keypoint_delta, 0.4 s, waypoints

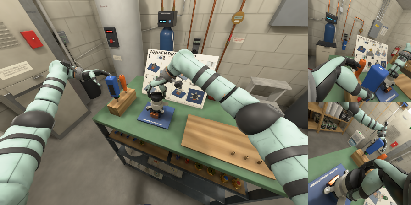R 2 337 408, -1 100 0, -97 -1 24, 55, tips 13 4 105, 20 72 105, 5 72 105. L -260 287 482, 79 43 -44, -46 -6 -89, 70, tips 13 2 105, 20 -80 105, 5 -81 105. Base. Head 10 32. Camera 478, -2 68 73, 100 3 0

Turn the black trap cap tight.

R501500500479499495521500507t501513499i499493499m500493499 L500500500499499496503500504t500500500i500499500m500500500 B500500500
